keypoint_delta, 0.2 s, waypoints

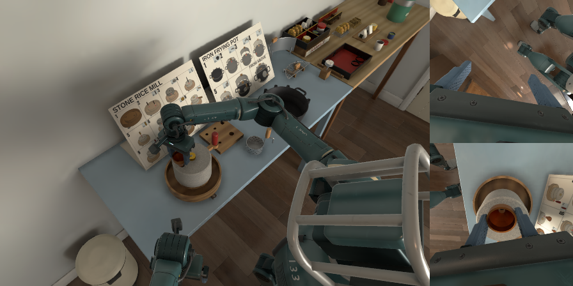R -115 820 555, 1 100 0, -87 1 50, 51. L -79 800 172, 0 100 -1, 99 0 -14, 110. Base. Camera 1032, 1 80 60, 100 -1 0

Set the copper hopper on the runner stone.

R499503498494502502503500498 L500500499500501502500499501 B500500500
